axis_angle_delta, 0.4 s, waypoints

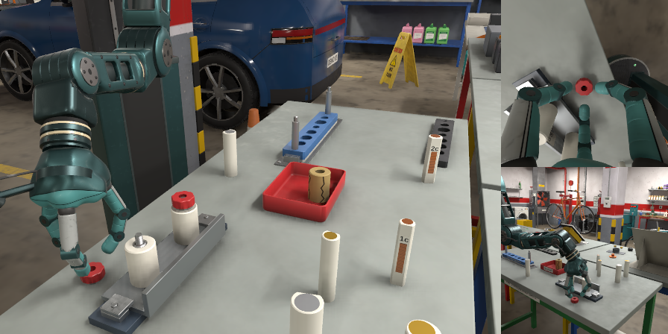R 379 -331 896, -1 0 -100, -84 54 0, 42, tips 0 -31 152, 24 14 151, -24 14 151. Base. Camera 894 -466 1246, -69 59 -42, 66 75 -2

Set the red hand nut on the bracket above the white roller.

position: 0.0 0.0 -2.9; rotation: -0.66 -0.74 0.15 0.1; gripper: 3.5; thumb: 0.0 0.5 0.1; index: 0.0 -0.1 0.1; middle: 0.1 -0.1 0.1
